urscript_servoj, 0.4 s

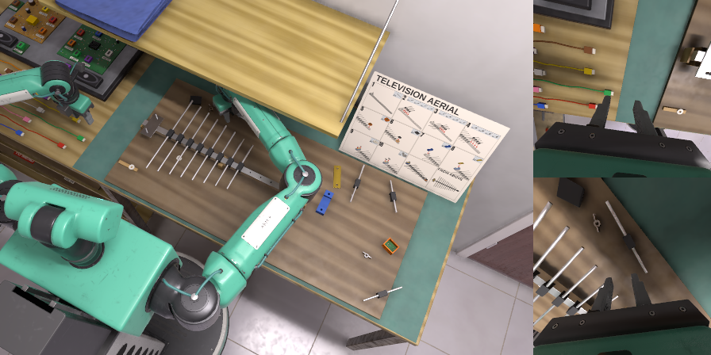R joints 86 14 -84 76 -95 94 3, 658 -15 88, -1 0 -100, 85 -53 -1, 32. L joints 94 82 -88 130 -87 93 -132, 412 383 122, 1 0 -100, 1 -100 0, 40. Torso joints 564. Base. Camera 8 -413 1343, 37 15 -92, 45 -89 4
servoj([1.5006, 0.2510, -1.4704, 1.3264, -1.6498, 1.6412, 0.0532]) # right
rq_move(181) # right
servoj([1.6343, 1.4347, -1.5429, 2.2707, -1.5154, 1.6231, -2.2967]) # left
rq_move(162) # left
set_torso([0.564])
set_base([0.000, 0.000, 0.0000])

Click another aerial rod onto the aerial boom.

servoj([1.5115, 0.1338, -1.4810, 1.1102, -1.6552, 1.6168, -0.3295]) # right
